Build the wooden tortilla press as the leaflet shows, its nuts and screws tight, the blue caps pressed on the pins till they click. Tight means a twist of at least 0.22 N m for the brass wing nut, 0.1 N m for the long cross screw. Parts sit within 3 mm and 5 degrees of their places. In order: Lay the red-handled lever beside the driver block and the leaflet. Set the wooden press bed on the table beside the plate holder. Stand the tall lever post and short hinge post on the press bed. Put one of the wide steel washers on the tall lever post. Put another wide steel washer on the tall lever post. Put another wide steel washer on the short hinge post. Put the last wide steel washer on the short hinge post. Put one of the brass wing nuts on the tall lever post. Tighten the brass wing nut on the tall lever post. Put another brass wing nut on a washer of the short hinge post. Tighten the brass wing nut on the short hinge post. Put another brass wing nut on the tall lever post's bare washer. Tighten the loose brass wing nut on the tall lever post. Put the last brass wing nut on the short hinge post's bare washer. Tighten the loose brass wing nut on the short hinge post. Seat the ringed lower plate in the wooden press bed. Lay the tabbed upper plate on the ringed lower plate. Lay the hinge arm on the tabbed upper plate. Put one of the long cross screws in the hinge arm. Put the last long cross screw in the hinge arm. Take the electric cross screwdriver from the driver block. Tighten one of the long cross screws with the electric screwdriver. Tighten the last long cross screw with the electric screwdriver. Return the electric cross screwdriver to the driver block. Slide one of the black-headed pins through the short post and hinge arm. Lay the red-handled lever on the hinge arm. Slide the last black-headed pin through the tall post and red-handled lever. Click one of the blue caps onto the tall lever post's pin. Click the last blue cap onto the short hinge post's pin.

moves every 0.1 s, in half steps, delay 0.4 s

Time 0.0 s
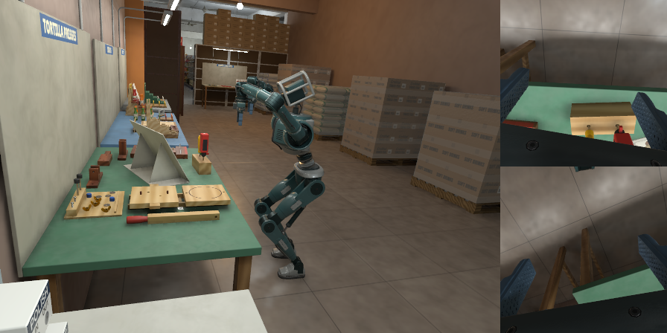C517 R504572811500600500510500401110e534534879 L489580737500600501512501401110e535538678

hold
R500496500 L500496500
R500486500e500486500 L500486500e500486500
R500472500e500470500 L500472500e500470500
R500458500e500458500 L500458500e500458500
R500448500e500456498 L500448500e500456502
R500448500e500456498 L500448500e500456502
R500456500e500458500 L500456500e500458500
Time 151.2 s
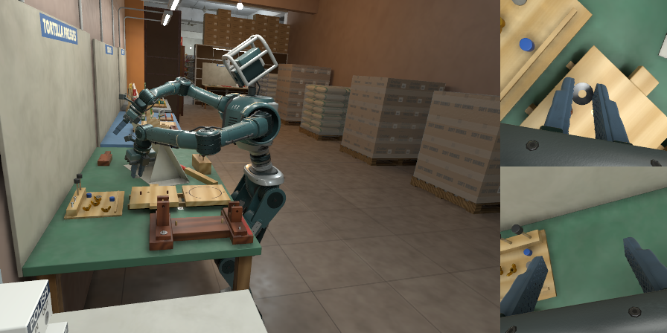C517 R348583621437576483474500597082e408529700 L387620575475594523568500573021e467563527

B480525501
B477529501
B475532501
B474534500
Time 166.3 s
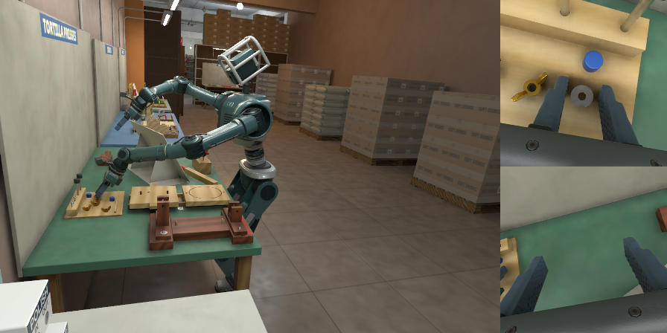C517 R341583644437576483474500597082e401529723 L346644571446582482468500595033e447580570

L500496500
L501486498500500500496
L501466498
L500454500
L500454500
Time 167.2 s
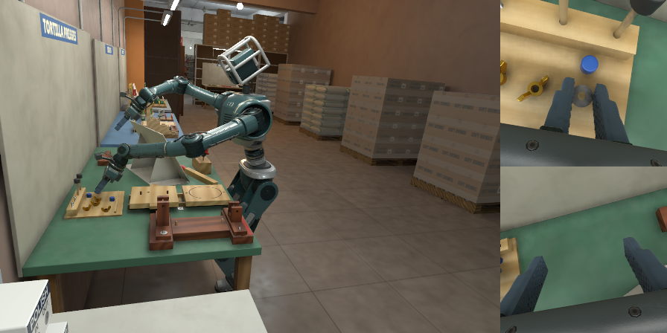C517 R341583644438576483474500597082e401529723 L346638571447583482469500595021e448578568

L500500500
L504500501
L515496505500504500500
L532492512501510498500
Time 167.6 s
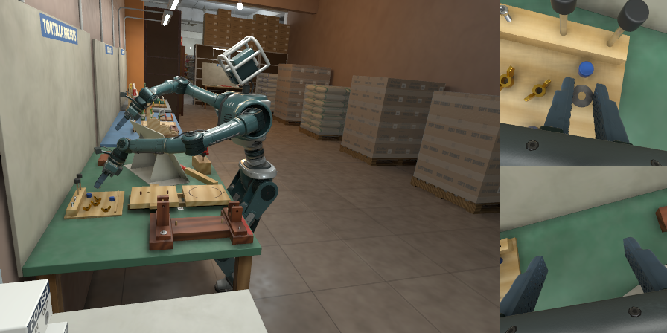C517 R341583644438576483474500597082e401529723 L346633571447583482469500595021e448576567

L556486521501520496500
L575478529501528496500
L590474534501532496500
L597472538501534496500
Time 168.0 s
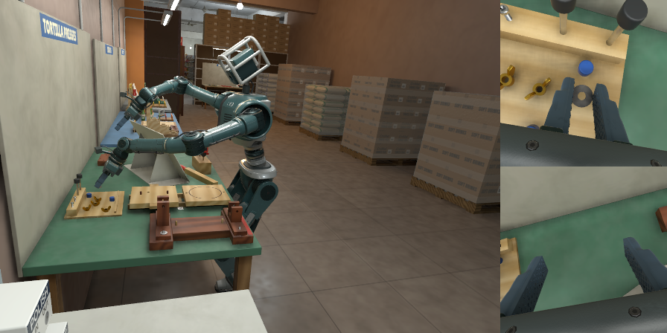C517 R341583644438576483474500597082e401529723 L347633572446583483470500595021e449575565

L601472539501534496500
L601472539501536498500
L600472541501536498500e570476457
L600472541500536500500
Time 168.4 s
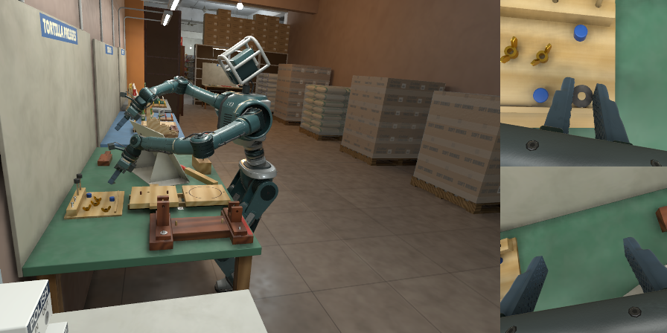C517 R341583644438576483474500597082e401529723 L362629577446584493487500599021e461574553

L601470539502536501500
L599472539501534502500
L593472537501532502500
L588474535501532502500
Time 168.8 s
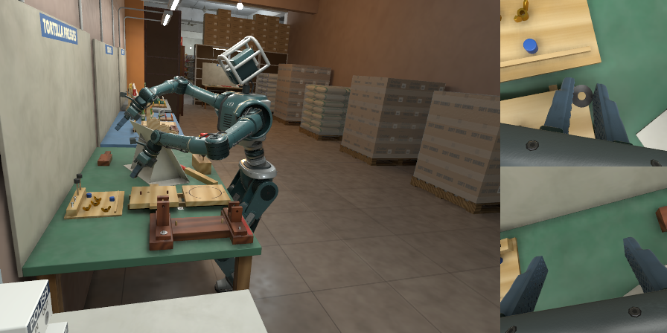C517 R341583644438576483474500597082e401529723 L383622586447584507513500599021e476570542

L565480526501524502500
L541488517501516502500
L520494510
hold
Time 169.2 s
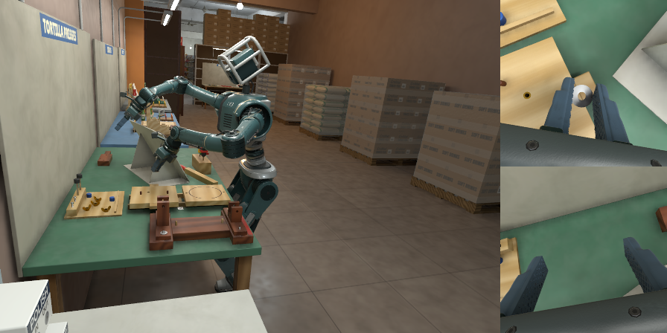C517 R341583644438576483474500597082e401529723 L404616594449583520537500593021e491566536

L500500500
hold
hold
hold
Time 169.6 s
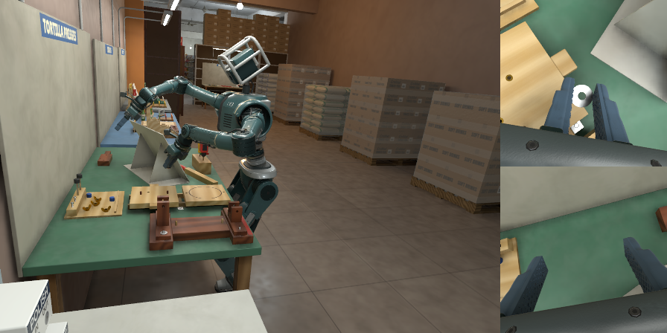C517 R341583644438576483474500597082e401529723 L415613598450582527548500588021e499564534

hold
B499503500
B497506500
B496509500
B494511500
B493514500
B492517500
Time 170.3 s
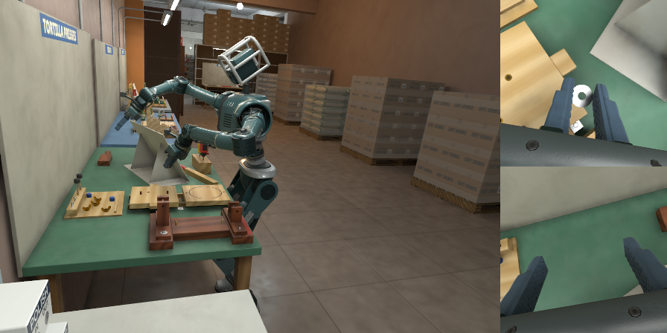C517 R341583644438576483474500597082e401529723 L415613598450582527548500588021e499564534

B491520499
B489523499
B488525500
B487527500
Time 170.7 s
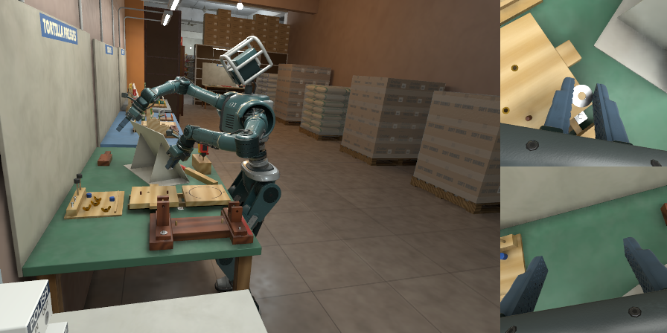C517 R344583640438576483474500597082e405529719 L418613594450582527548500588021e503564530

B486529500
B485531499
B485533499
B484534499
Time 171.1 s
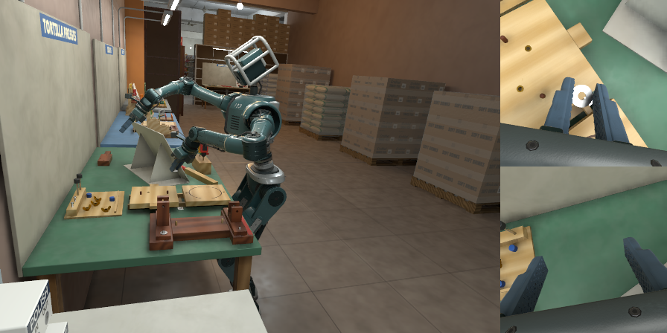C517 R351583632437576483474500597082e412529712 L425613586450582527548500587021e510564522

B483536500
B482537500
B482538500
B481539499
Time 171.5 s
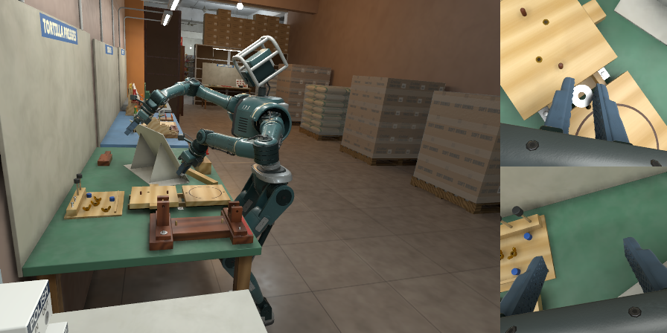C517 R361583622437576483475500597082e422529701 L435613576450582527549500587021e519564512

B481540499
B481540499
B481541500
B481540500
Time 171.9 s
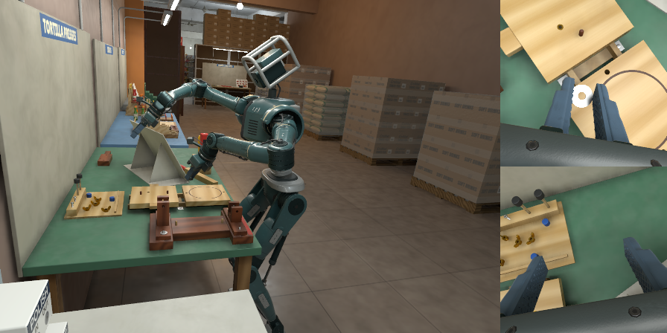C517 R373583609437576484475500597082e434529688 L447613563451582528549500587021e531564499

B481540499
B481539499
B482539500
B482537500
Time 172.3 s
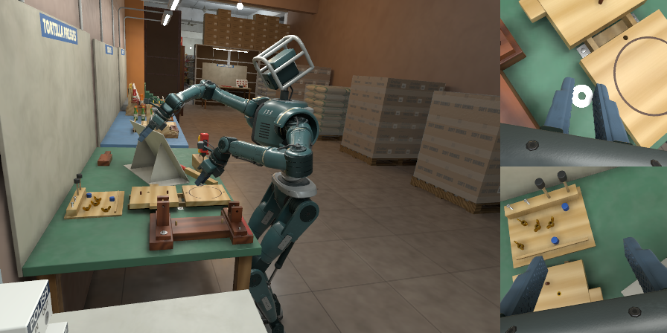C517 R386583595437576484475500597082e447529674 L459613549451582528549500587021e543564485

B483536499
B483535499
B484534500
B485532500
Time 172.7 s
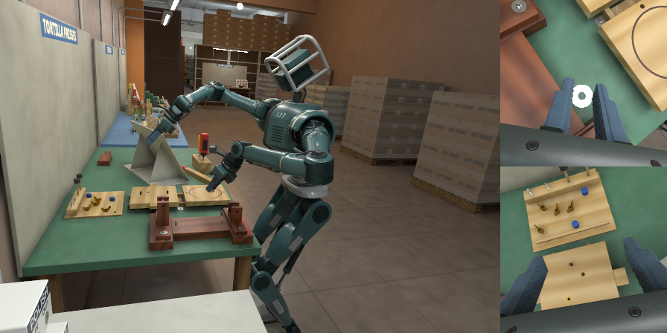C517 R398583581437576484475500597082e459529660 L472613535451582528549500587021e556564470

B486529499
B487527499
B488525500
B489523500
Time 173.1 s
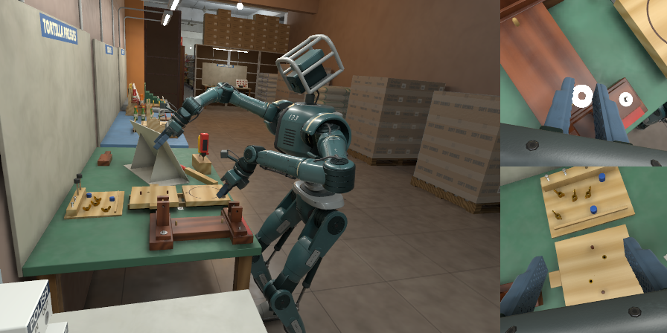C517 R410583569437576484475500597082e471529648 L483613522451582528549500587021e567564458

B490521500
B491519500
B493516500
B494512499
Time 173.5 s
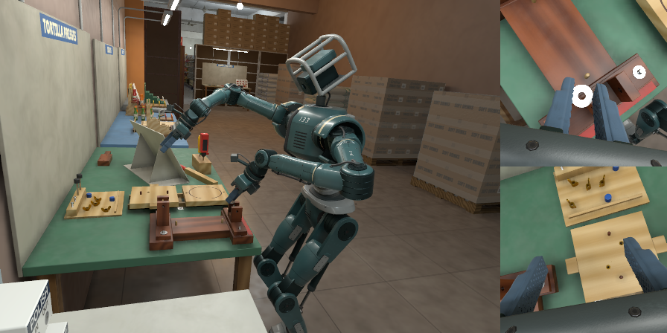C517 R418583559437576484475500597082e480529638 L492613513451582528549500587021e576564448

B496509499
B497506500
B498504500
hold
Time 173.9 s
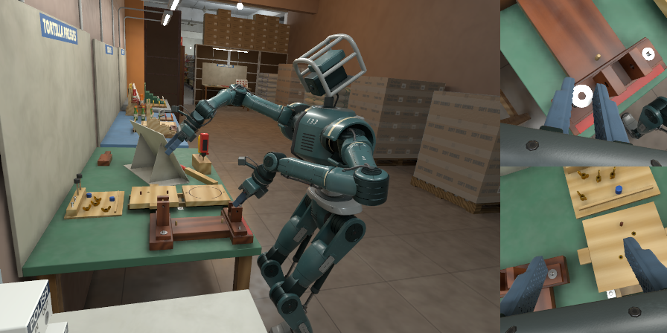C517 R425583552437576484475500597082e486529631 L498613506451582528549500587021e582564441

hold
hold
hold
hold
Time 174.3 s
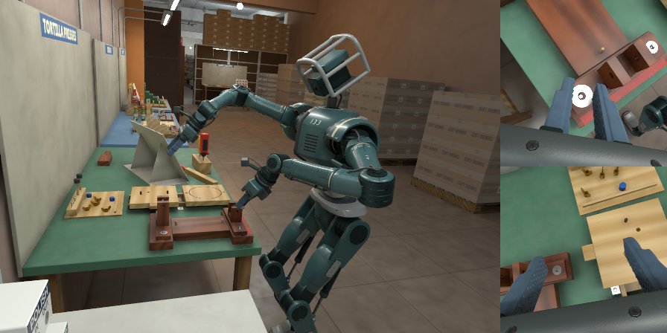C517 R427583550437576484475500597082e488529629 L500613503451582528549500587021e584564439

L501512504
L500526508
L499546510500498500500
L499556510
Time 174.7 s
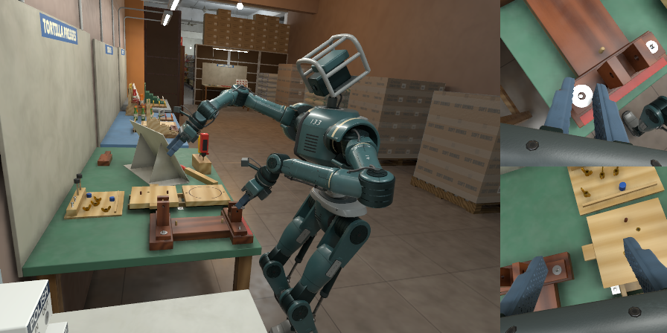C517 R427583550437576484476500597082e488529629 L500613504451582528549500587021e584564439

L500550506
L499536502
L500518500
L500506500
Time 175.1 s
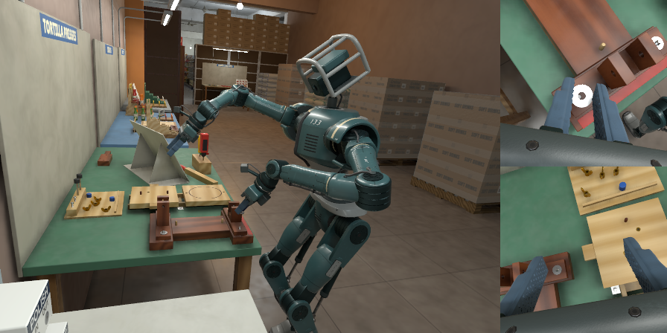C517 R427583550437576484476500597082e488529629 L500620505451583528549500587021e582566439

hold
hold
L500508500
L501518498
